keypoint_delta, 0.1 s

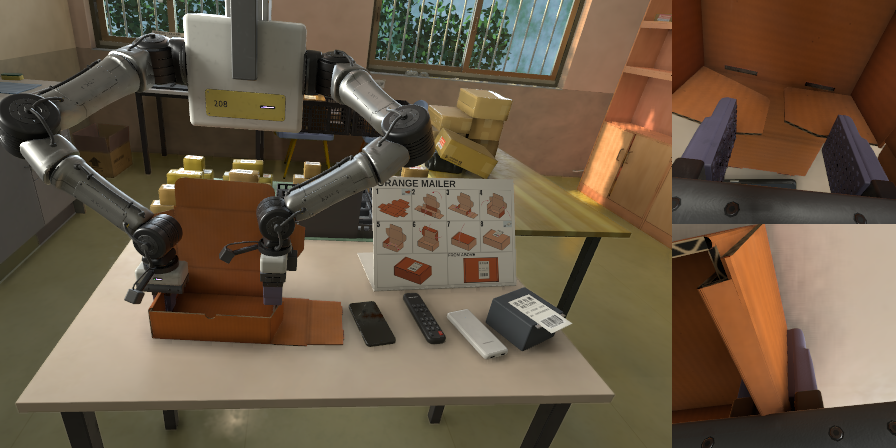R -326 608 731, -1 100 0, -100 -1 -3, 9. L -87 551 742, 1 100 -1, -6 1 100, 68. Base. Camera 1436, 4 45 89, 100 -9 0

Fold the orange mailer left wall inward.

R500504501496499500505499500 L500502501500499501499499501 B500500500
